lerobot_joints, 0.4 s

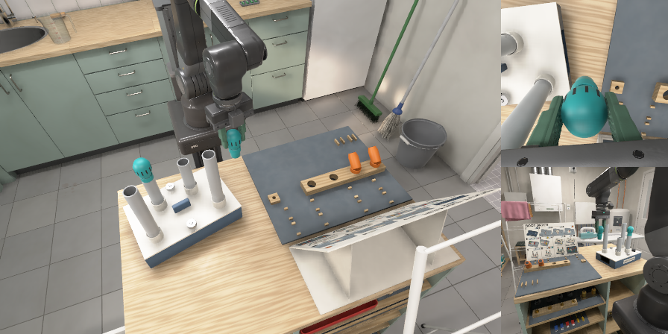R joints -11 20 84 0 76 0, 500 22 250, 0 0 -100, -20 98 0, 42. Torso joints 467. Base. Camera 1084 -108 800, -64 19 -74, 33 94 -5
{"j1.pos": -11.2, "j2.pos": 19.5, "j3.pos": 84.5, "j4.pos": 0.2, "j5.pos": 75.7, "j6.pos": -0.4, "grip.pos": 38, "t1.pos": 467.2, "forward.pos": 0.0, "left.pos": 0.0, "turn_left.pos": 0.0}

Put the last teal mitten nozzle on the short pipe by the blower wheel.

{"j1.pos": 0.1, "j2.pos": 16.4, "j3.pos": 82.9, "j4.pos": -0.1, "j5.pos": 80.6, "j6.pos": -12.6, "grip.pos": 27, "t1.pos": 467.2, "forward.pos": -0.1, "left.pos": -0.1, "turn_left.pos": 0.0}
